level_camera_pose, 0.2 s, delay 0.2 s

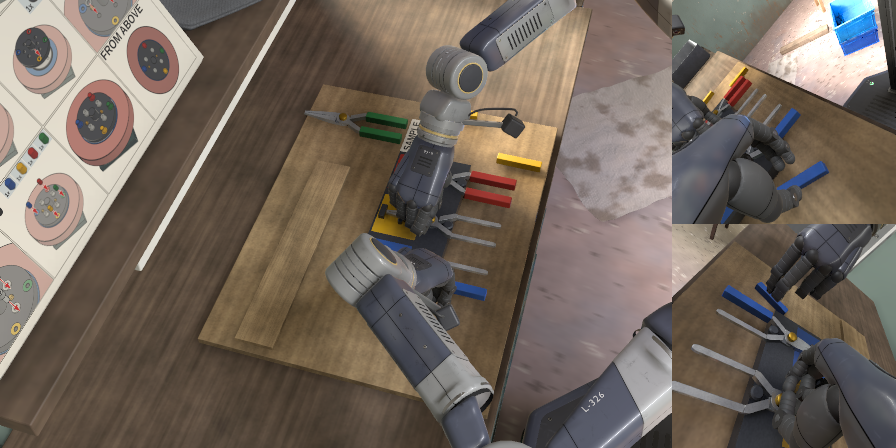R 87 1058 870, -1 100 0, -48 0 -88, 0, tips 18 42 98, 20 54 102, 6 44 72, -10 40 64, -21 39 58. L 75 1041 696, 0 100 0, -63 0 -77, 24, tips 15 -28 125, 23 -66 125, 7 -66 126, -10 -40 66, -21 -39 59. Base. Camera 1094, -4 77 64, 100 5 0
R522765467499600500452500412000t500500500i500500500m500500500r500500500l500500500 L519760424500600500437500423024t500500500i500500500m500500500r500500500l500500500 B500500500

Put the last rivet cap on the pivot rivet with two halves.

R522764468500600501453501412000t500497506i499500504m500500499r500501499l500500499 L518760424500600499437500423024
